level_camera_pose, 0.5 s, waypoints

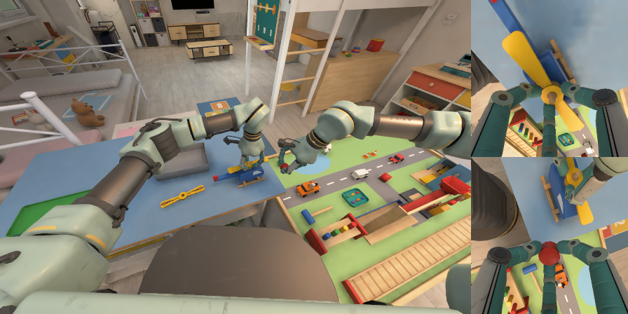R 184 453 363, -32 94 13, 46 3 88, 24, tips 0 -20 147, 18 10 146, -17 10 146. L 56 497 411, 0 100 0, -34 0 94, 26, tips 0 26 147, 17 -10 146, -15 -9 146. Base. Camera 595, 0 74 67, 100 0 0
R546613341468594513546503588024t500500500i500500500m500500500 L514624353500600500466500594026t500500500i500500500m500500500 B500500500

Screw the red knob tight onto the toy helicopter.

R546613341468594513546503588009t499507498i493497497m508494496 L514623353500600500464500593030t500502500i502499500m498498500 B500501500
